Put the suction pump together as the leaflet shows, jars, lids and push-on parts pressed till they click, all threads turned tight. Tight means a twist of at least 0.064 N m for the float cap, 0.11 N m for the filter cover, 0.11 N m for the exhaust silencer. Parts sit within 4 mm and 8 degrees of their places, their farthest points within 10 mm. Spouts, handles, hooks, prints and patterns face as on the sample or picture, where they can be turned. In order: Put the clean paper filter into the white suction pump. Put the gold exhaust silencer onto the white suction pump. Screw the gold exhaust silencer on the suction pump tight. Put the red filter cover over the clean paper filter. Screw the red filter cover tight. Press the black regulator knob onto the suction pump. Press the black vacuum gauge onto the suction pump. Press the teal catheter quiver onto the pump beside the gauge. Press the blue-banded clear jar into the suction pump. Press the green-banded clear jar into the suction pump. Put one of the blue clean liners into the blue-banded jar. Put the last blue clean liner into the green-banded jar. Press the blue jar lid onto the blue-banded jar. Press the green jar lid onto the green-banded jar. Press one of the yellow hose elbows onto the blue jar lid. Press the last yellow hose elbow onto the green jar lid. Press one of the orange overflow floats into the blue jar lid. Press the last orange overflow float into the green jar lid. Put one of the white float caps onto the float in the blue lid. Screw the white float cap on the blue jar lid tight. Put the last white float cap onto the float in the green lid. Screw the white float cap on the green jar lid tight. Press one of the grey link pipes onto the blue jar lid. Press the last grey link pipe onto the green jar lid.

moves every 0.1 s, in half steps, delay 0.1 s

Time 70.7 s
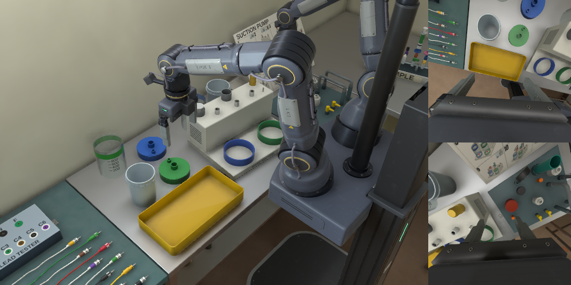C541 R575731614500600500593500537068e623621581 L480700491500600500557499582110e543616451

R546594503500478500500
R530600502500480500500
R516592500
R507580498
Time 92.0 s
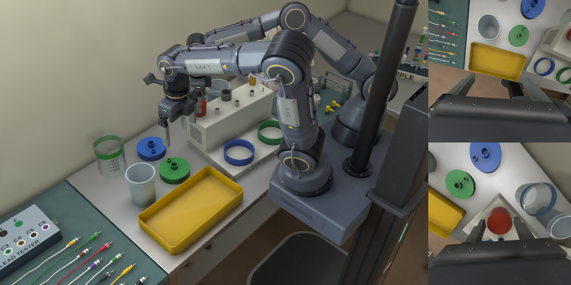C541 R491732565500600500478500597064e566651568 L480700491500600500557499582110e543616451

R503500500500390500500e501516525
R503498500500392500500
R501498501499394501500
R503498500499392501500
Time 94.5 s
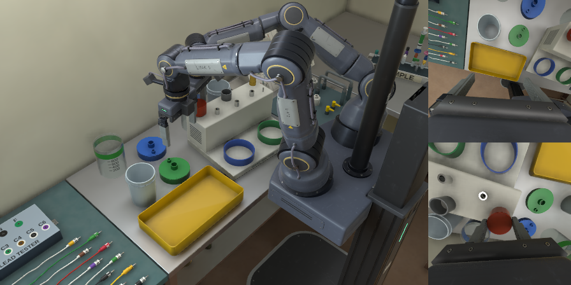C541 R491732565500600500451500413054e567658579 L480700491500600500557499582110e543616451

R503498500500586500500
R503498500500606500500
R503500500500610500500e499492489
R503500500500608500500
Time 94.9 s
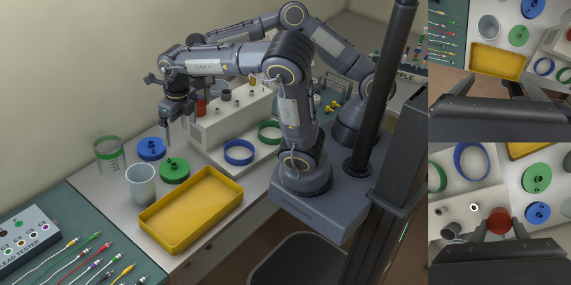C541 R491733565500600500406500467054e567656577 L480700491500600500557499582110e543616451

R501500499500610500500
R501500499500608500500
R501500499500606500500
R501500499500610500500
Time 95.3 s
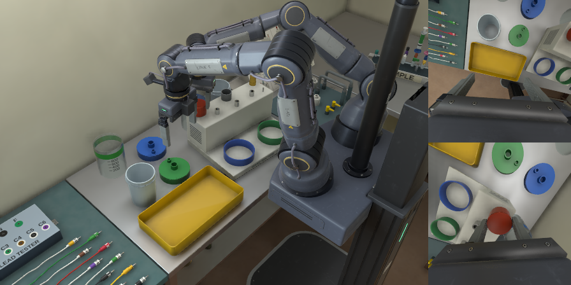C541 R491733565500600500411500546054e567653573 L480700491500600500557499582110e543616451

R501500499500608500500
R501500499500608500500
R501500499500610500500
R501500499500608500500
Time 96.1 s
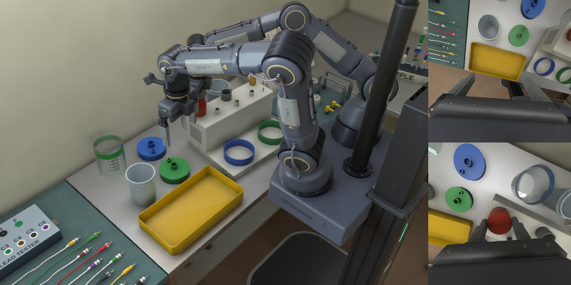C541 R491733565500600500552500585054e566650564 L480700491500600500557499582110e543616451

R500500500501608501500
R501500501501606501500
R501500501500608500500
R501500501500610500500
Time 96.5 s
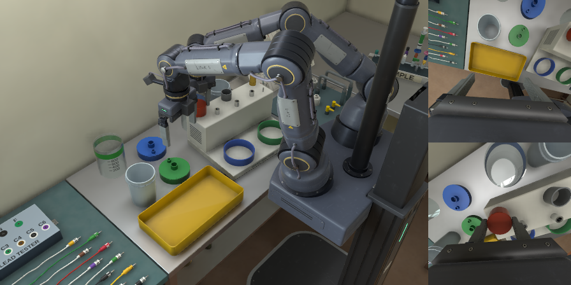C541 R491733565500600500598500522054e565648559 L480700490500600500557499582110e543616451

R501500501501612501500
R501500501501608501500
R501500501500608500500
R503500500500610500500
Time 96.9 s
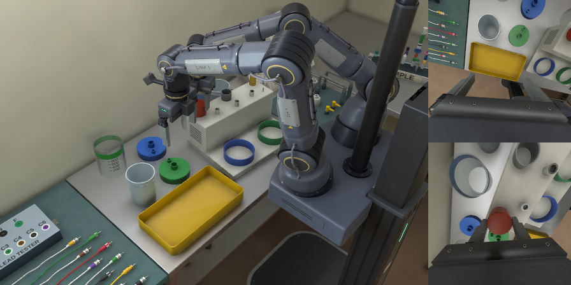C541 R491733565500600500582500443054e564648554 L480700491500600500557499582110e543616451

R503500500500610500500
R503500500501608499500
R503498500501602499500
R503498500500562500500
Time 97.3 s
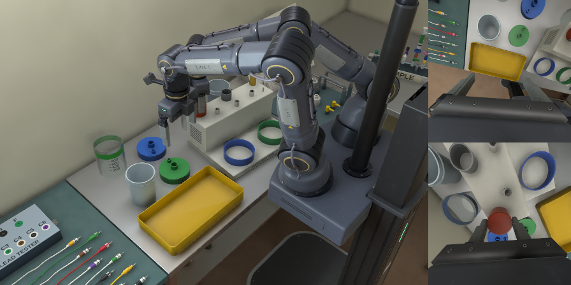C541 R491733565501600500517500401054e563649548 L480700491500600500557499582110e543616451

hold
hold
hold
R503498500501500501510
hold
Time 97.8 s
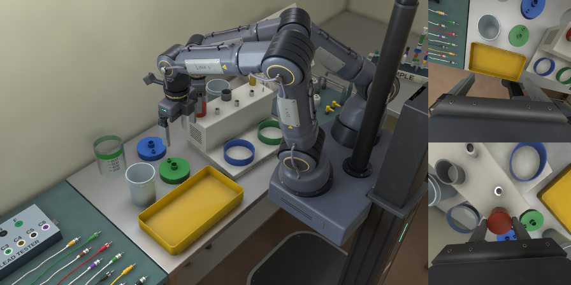C541 R491733565500600500507500400054e563649547 L480700491500600500557499582110e543616451

hold
hold
hold
hold
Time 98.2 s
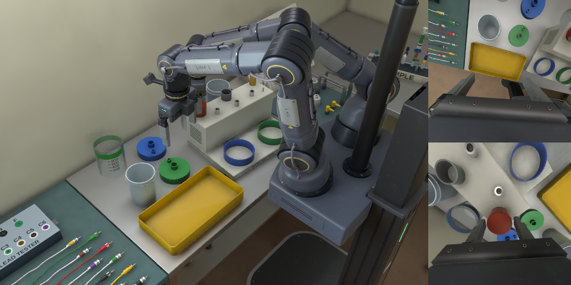C541 R491733565500600500506500400064e563649547 L480700491500600500557499582110e543616451

R503498500500476500500
R503498500500434500500
R503498503500406500500
R504498501500400500500
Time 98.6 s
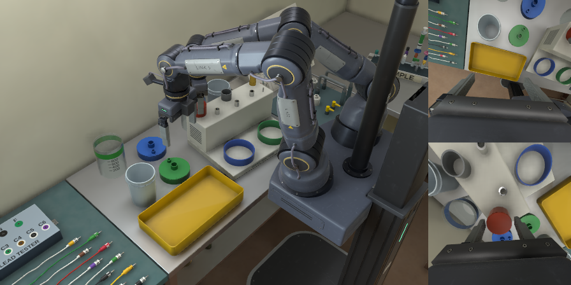C541 R491733564500600500538500408064e564648550 L480700491500600500557499582110e543616451

R503498500500398500500
R503498500500394500500
R503498500500394500500
R503498500500398500500
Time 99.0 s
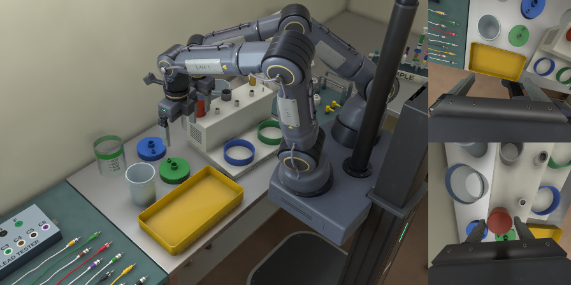C541 R491733565500600500592500461064e565648555 L480700491500600500557499582110e543616451

R503498500500398500500
R503498500500396500500
R504498501500396500500
R504498501500396500500
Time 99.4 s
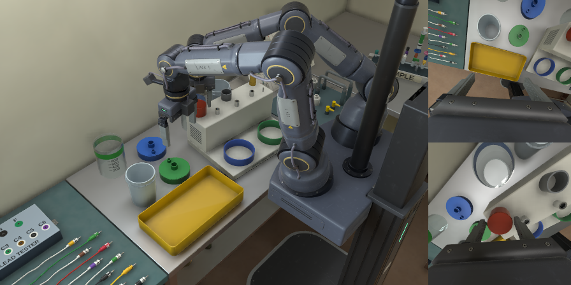C541 R491733564500600500593500537064e565648560 L480700491500600500557499582110e543616451

R503498500499396499500
R503500500499396499500
R503500500500396500500
R503498500500396500500
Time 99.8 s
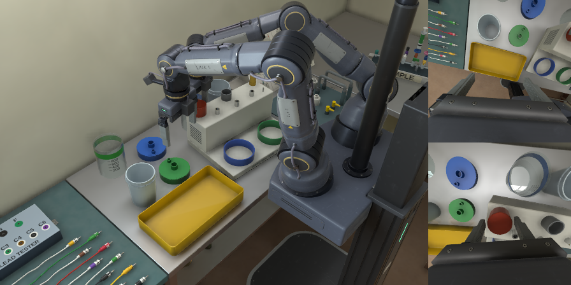C541 R491733565500600500540500592064e566650565 L480700491500600500557499582110e543616451

R503498500500396500500
R503500500500398500500
R503498500499398501500
R503498500499394501500e503514527
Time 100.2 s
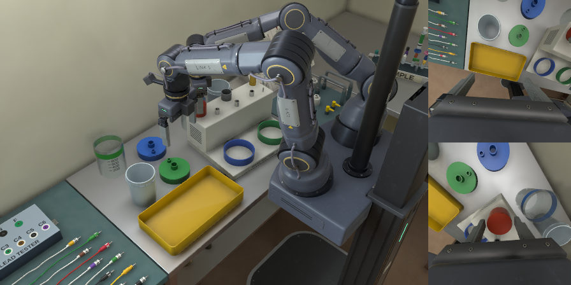C541 R491733564500600500464500593064e566652569 L480700491500600500557499582110e543616451

R503498500501398501500
R503498500501398501500
R503498500500394500500
R504500501500396500500
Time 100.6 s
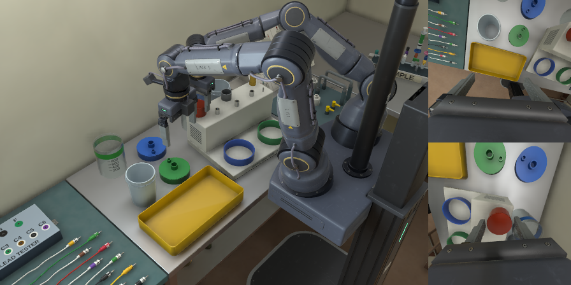C541 R491733564500600500409500541064e567654574 L480700491500600501557499582110e543616451

R503498500500396500500
R503498500500396500500
R503500500500396500500
R503498500500394500500
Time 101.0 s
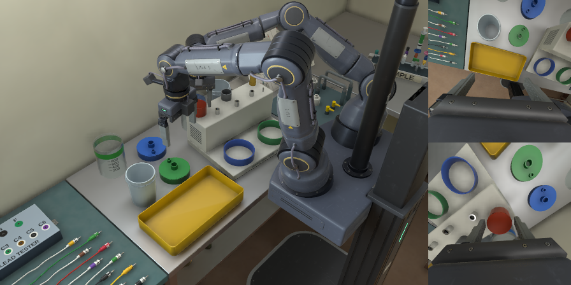C541 R491733565500600500407500464064e566657577 L480700491500600500557499582110e543616451

R503498500500420500500
R503498500500462500500
hold
hold
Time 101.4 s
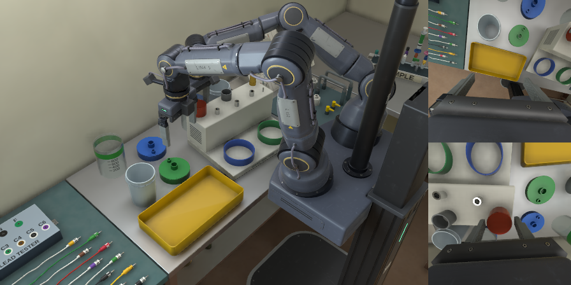C541 R491733565501600500433500426064e566658578 L480700491500600500557499582110e543616451

R503498500499500501497
hold
hold
hold
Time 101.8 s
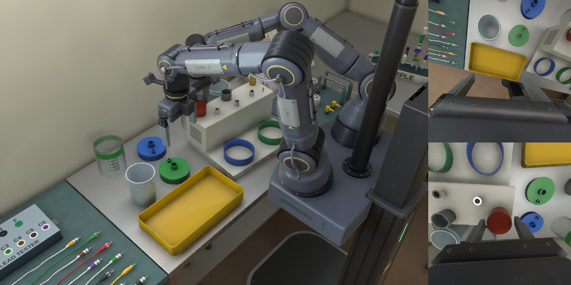C541 R491733565500600499433500426064e567658579 L480700491500600500557499582110e543616451

hold
R503500500500502500497
hold
R503498500500500500497
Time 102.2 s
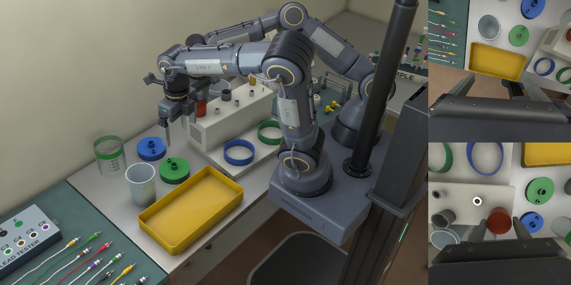C541 R491733565500600499432500426058e567658579 L480700491500600500557499582110e543616451

hold
R503498500501500501497
hold
R503498500500500500500
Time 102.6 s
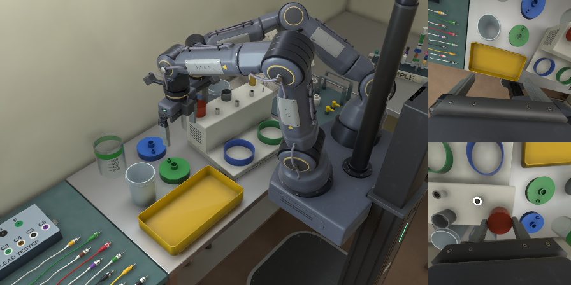C541 R491733565500600500432500426054e567658578 L480700491500600500557499582110e543616451

R503498500500522500500
R503500500500564500500
R503500500500594500500
R503500500500604500500e498494490
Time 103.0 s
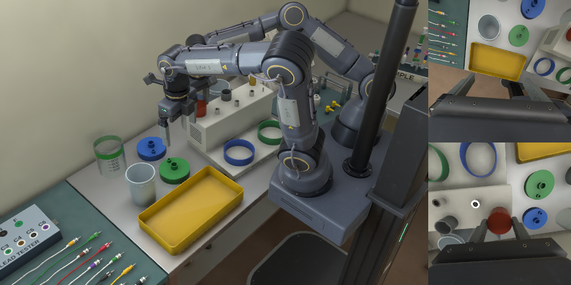C541 R491733565500600500413500450054e567656577 L480700491500600500557499582110e543616451

R503500500500606500500
R501500499500604500500
R501500499500606500500
R501500499500606500500
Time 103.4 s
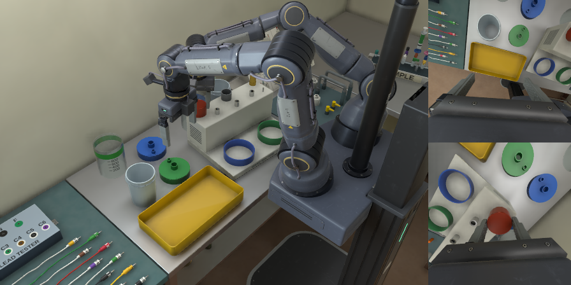C541 R491733565500600500403500526054e566654574 L480700491500600500557499582110e543616451

R501500499500606500500
R501500499500604500500
R501500499500602500500
R501500499500602500500
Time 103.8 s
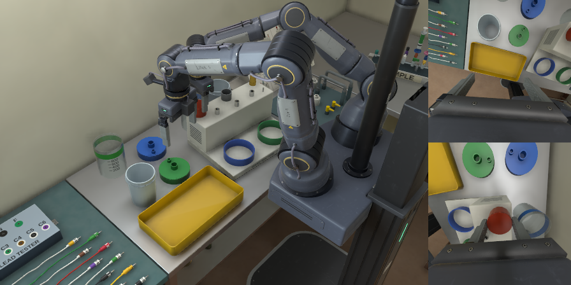C541 R491734565500600500451500587054e566652570 L480700491500600500557499582110e543616451

R501500499500604500500
R500500500500604500500
R500500500501604501500
R500500500501604501500
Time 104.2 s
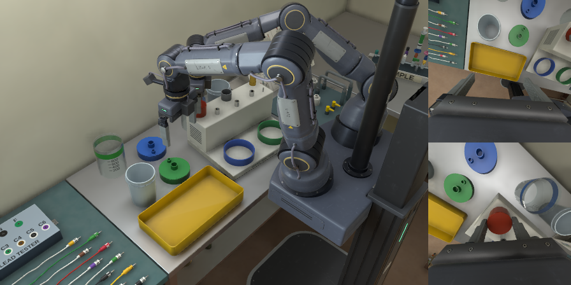C541 R491734565501600500526500596054e565650565 L480700491500600500557499582110e543616451

R500500500501604501500
R501500501500604500500
R501500501500604500500
R501500501501604501500
